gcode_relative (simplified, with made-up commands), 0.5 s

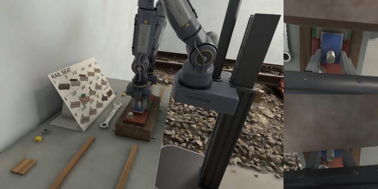R 317 123 120, 0 1 -100, 98 18 0, 40. L 286 289 120, 3 -16 -99, -98 -18 0, 40. Base. Camera 24 951 514, 32 -85 -42, -92 -39 8

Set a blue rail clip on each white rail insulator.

T1 G91 G1 X0.0 Y-0.4 Z-2.2 A0.0 B0.0 C0.0 S49.6
T2 G91 G1 X0.8 Y-0.2 Z-1.9 A0.0 B0.0 C0.0 S49.6
